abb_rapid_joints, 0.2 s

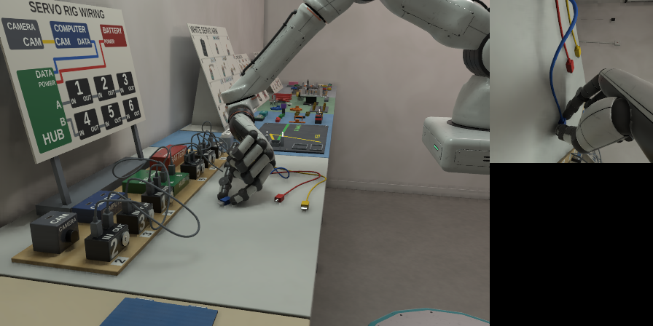R joints -8 57 83 -90 -88 2, 638 316 24, 36 71 -60, -89 46 0, 0, tips 30 51 176, 30 85 178, 8 53 98, -14 52 85, -30 52 79. Torso joints 584. Base. Camera 407 1161 344, 22 -94 -28, -97 -23 1
MoveAbsJ [-7.8,56.5,82.9,-89.5,-87.7,2.2], vmax, fine, tool0;
g_MoveTo 0.0;
Set_thumb [29.9,51.0,176.2];
Set_index [30.4,84.7,177.7];
Set_middle [7.9,52.5,97.7];
Set_ring [-13.9,52.2,85.1];
Set_little [-30.0,52.2,79.4];
Set_torso [584.2];
Set_base [0.0,0.0,0.0];

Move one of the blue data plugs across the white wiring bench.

g_MoveTo 0.9;
Set_thumb [33.9,47.1,176.3];
Set_index [30.4,86.2,177.7];
Set_ring [-14.0,51.5,85.7];
Set_little [-29.1,52.3,79.4];
Set_base [0.2,-0.1,0.0];
